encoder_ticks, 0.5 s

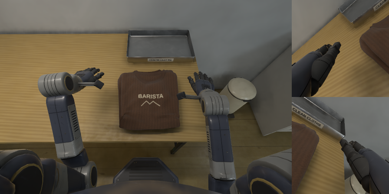R joints -15 -8 15 117 -8 -61 15, 449 -230 899, 19 -3 -98, 96 -21 19, 30, tips 55 104 75, 27 143 97, 4 154 102, -18 145 98, -39 123 85. L joints 3 7 5 119 5 -90 -7, 439 231 947, 0 0 -100, -100 -1 0, 30, tips 55 -104 74, 27 -143 97, 4 -154 102, -18 -147 96, -40 -122 85. Torso joints 639. Base. Head 0 60. Camera 99 0 1483, 50 0 -87, 0 -100 0
1874,1952,2219,3376,1953,1350,2214,30,55,104,75,27,143,97,4,154,102,-18,145,98,-39,123,85,2087,2130,2109,3407,2102,1026,1968,30,55,-104,74,27,-143,97,4,-154,102,-18,-147,96,-40,-122,85,639,0,0,2048,2048,2733

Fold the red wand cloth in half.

1955,2102,2218,3395,2065,1087,2010,30,55,104,75,27,143,97,4,154,102,-18,144,98,-39,123,85,2087,2130,2110,3407,2102,1026,1968,30,55,-104,74,27,-143,97,5,-154,102,-18,-147,96,-40,-122,85,639,0,0,2048,2047,2733
